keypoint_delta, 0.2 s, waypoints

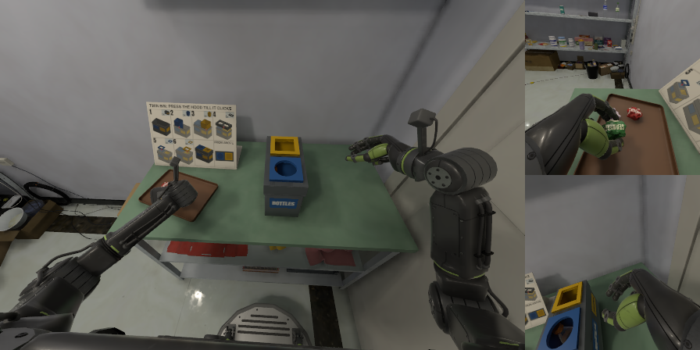R 252 327 385, -62 65 44, 57 -1 82, 23, tips 15 28 125, 24 66 125, 6 66 125, -10 40 66, -21 39 59. L -360 564 431, -11 77 62, 98 -1 19, 30, tips 15 -22 124, 24 -67 126, 6 -68 125, -10 -41 57, -22 -41 52. Base. Head 3 47. Camera 643, 0 73 68, 100 0 0

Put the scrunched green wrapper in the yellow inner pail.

R500500500503501504498501497t500499499i500500500m500499500r500500500l500500500 L499499500485500497515500503t502489498i499509498m500501500r499499499l500500500 B500500500
